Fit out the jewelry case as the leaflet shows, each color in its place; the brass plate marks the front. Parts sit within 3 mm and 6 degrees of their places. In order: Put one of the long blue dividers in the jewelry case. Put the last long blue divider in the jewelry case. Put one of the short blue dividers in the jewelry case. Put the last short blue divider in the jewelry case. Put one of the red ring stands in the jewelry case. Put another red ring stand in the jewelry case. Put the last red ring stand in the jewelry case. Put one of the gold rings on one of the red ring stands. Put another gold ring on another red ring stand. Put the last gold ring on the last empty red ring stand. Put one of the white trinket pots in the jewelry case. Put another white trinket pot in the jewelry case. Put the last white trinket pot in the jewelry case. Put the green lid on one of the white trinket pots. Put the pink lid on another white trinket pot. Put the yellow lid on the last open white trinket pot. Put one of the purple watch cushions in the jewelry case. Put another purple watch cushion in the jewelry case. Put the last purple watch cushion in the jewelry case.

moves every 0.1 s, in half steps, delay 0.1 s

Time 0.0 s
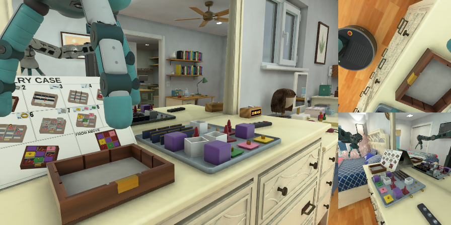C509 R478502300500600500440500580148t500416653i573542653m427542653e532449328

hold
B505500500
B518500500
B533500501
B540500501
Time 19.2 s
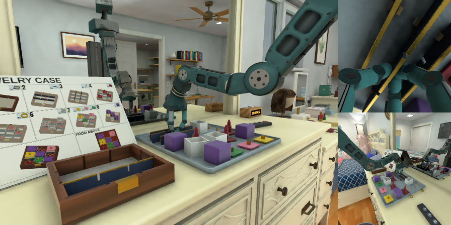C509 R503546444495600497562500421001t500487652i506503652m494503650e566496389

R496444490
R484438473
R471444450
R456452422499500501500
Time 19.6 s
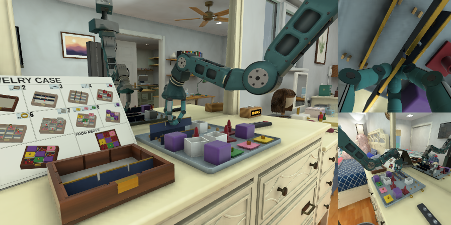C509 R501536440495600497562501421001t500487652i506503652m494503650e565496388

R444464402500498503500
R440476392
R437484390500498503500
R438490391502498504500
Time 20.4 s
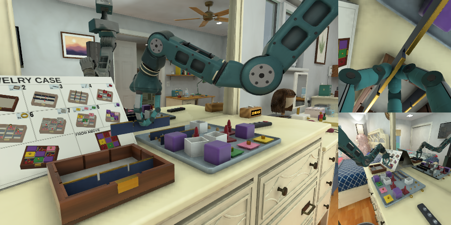C509 R477528397491600498563504422001t500487652i506503651m494503650e554495371

R437506390
R443510398499500504500
R446512406499502504500
R459516425500502503500
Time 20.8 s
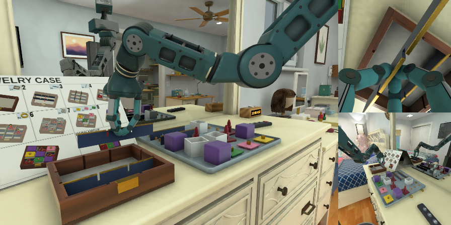C509 R464530375489599498563506422001t500487652i506503651m494503650e547490360

R469518443
R482520466500500503500
R491518486
R498512496
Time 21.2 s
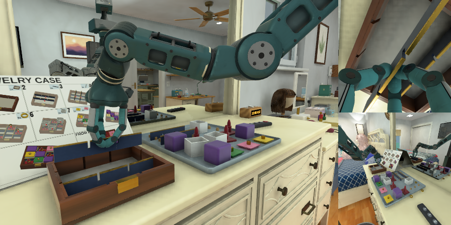C509 R458533364487599499562507422001t500487652i506503651m494503650e542486354

hold
hold
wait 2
R501502501500502500500
R500504503499504499500
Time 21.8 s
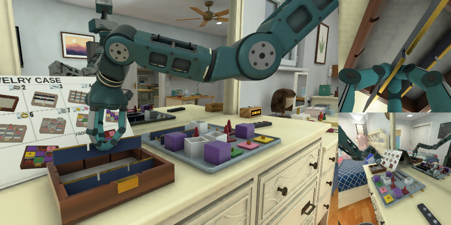C509 R458534364487599499562507422001t500487652i506503651m494503650e542486354

R501506501
hold
hold
R500500500
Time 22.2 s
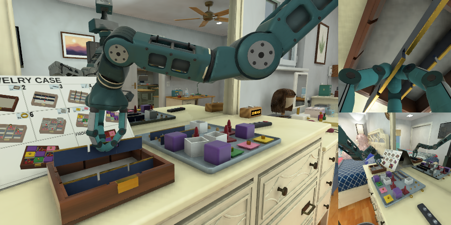C509 R458535364487599498560506421001t500487652i506503651m494503650e542486354

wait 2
R500502500
R500506500
R500508500500502500500
R501510501
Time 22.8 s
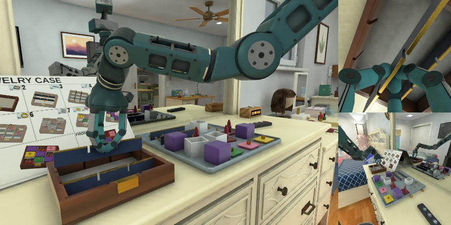C509 R458536364487599498560506421001t500487652i506503651m494503650e542486354

R500510500
R501508501
R501504501
R503502503
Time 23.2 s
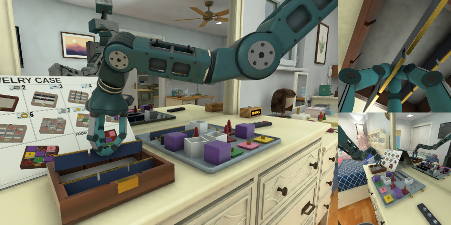C509 R458538364487599499560506420001t500487652i506503651m494503650e542486354

R501502501501500499500
R500504500504500496500
R500506500504500496500
R500506500503500497500
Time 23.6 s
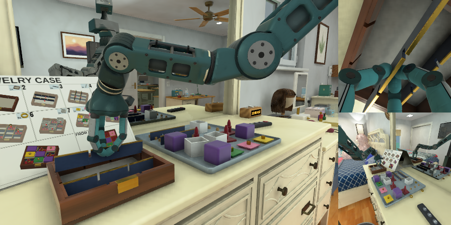C509 R458539364489599500560507420001t500487652i506503651m494503650e541485354

R500504500
R500500500501500499500
hold
hold
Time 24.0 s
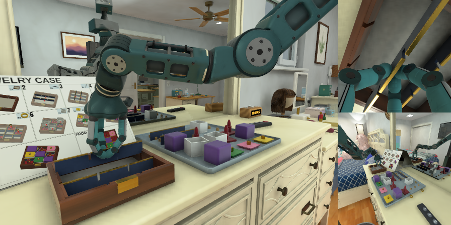C509 R458540364490600501560507420001t500487652i506503651m494503650e540484353

R501506501
R501512501499500501500
R500518500
R501522501
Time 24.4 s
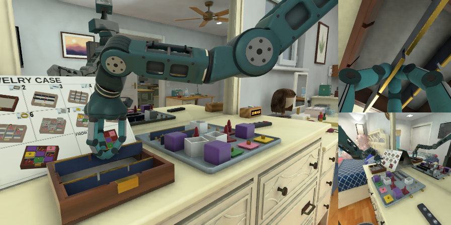C509 R458541364490599501560507420001t500487652i505503651m494503650e541484353

R501520501
R501518501
R501516501
R501514501
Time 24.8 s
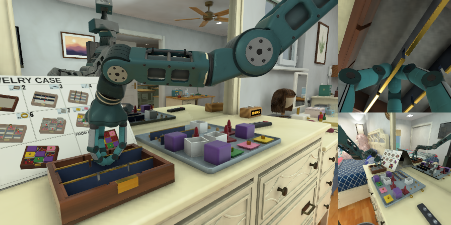C509 R458545364490599501560507420001t500487652i505503651m494503650e541484353

R501510501
hold
R500502500
hold
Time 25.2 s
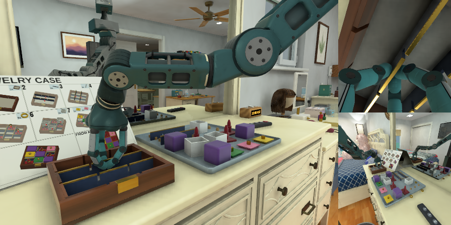C509 R458547364490599501560507420001t500487652i505503651m494503650e540484353

R500500500
hold
Rt500513494i486492491m513493492
R500498500t500504498i495497497m504497497
R500496500t500499500i501500500m499500500
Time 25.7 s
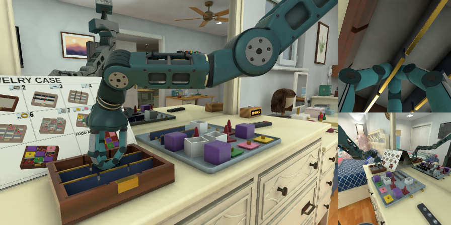C509 R458547364490599501560507420001t500487653i506503652m494503650e540484353

R500496500t500499500m499501500
R500492500t500499500i501501500m499501500
R500482500t500498499i502501499m498501499
R500472503t500495499i506504499m495503500
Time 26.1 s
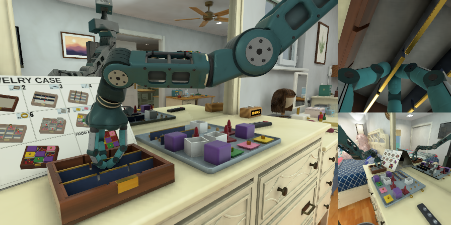C509 R458546364490599501560507420006t500484653i508504652m492505651e540484353

R503462508499502499500i509505500m493504501
R509458520497506500500t500499500i506504501m495503502
R519462546496516502500t500499500i505503501m495503501
R533468576494524500500t500500501m497502501
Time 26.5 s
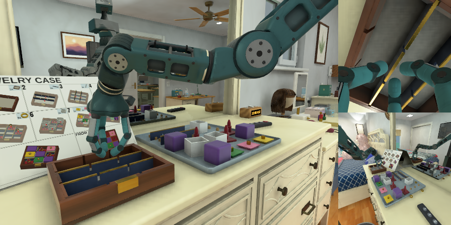C509 R459538367489599500558506418019t500481652i515509652m486508652e541485354

R543476599493532499500t500499500
R548482612492536500500
R551490618492538500500
R549494616493538499500
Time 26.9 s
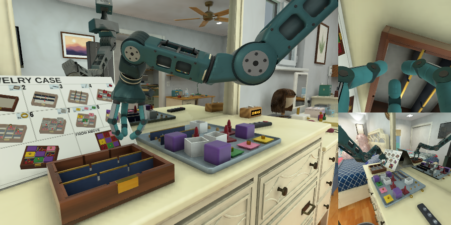C509 R470533391488599497534501406023t500480652i517510652m483510652e546489366

R549498616493540499500t500501500
R549498616493540499500
R551500618491540497500
R551502618491538497500
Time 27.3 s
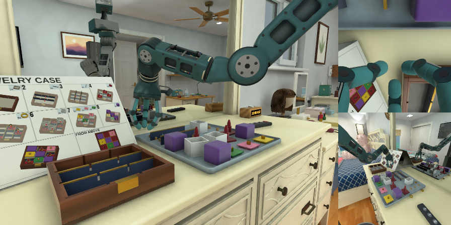C509 R479533412488599494509496401022t500480652i517510652m483510652e548489375

R549504619490538499500
R548506615493538499500
R546508611493538499500
R543512599493534499500
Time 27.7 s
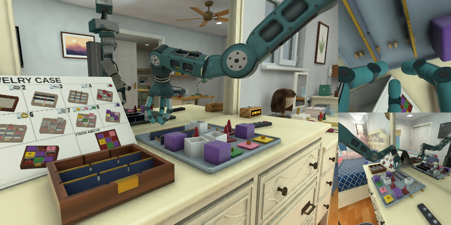C509 R489534436487599491481489402022t500481652i517510652m483510652e549484388

R536516581494526497500
R525520560497518497500
R515520536499512499500
R507518515
